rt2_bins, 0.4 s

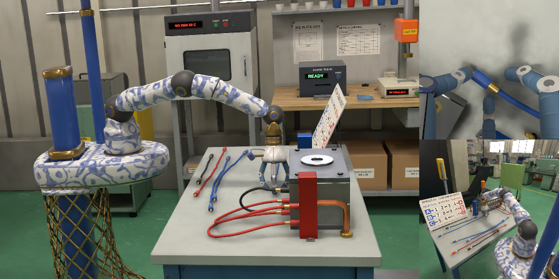R 625 -258 858, -3 -18 -98, 12 98 -18, 48, tips 0 -33 147, 28 16 146, -27 15 146. Base. Camera 492 -2076 1525, -4 97 -26, 100 3 -6

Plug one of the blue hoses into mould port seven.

0 128 128 128 128 128 128 169 128 129 128 128 128 128 128 129 128 128 128 128
